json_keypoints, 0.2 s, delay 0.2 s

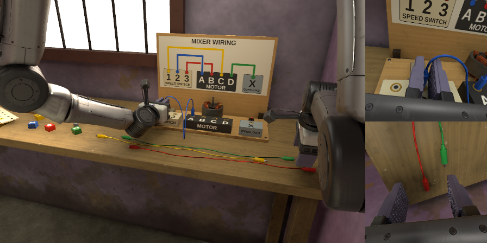R 263 -264 64, 28 6 -96, 94 18 28, 60. L 374 204 84, 100 4 0, 4 -100 -1, 11. Base. Camera -390 -216 421, 82 37 -43, 42 -91 0
{"right": {"points": [229.9, -271.3, 179.6, 225.8, -271.5, 53.2, 300.8, -257.5, 75.8]}, "left": {"points": [253.7, 199.4, 83.3, 374.2, 189.0, 83.5, 373.0, 219.6, 83.8]}, "base": [0.0, 0.0, 0.000]}

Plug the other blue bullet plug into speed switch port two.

{"right": {"points": [229.7, -271.3, 179.5, 225.4, -271.6, 53.1, 300.5, -257.6, 75.6]}, "left": {"points": [252.5, 199.4, 78.4, 372.8, 194.4, 78.1, 371.9, 214.4, 78.2]}, "base": [0.0, 0.1, 0.000]}
